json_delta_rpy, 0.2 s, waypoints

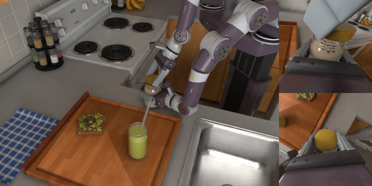R 511 35 149, 54 -6 -84, -12 -99 -1, 72. L 518 16 69, 34 -93 -16, -94 -35 1, 84. Camera 932 818 791, -32 -70 -63, -91 41 0

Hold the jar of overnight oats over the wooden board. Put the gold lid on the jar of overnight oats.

{"right": {"position": {"x": -0.8, "y": -1.0, "z": 0.5}, "rotation": {"roll": -0.4, "pitch": 0.3, "yaw": -0.6}, "grip": 0.66}, "left": {"position": {"x": 0.3, "y": -0.2, "z": -0.3}, "rotation": {"roll": 0.4, "pitch": 0.2, "yaw": 0.4}, "grip": 0.78}}
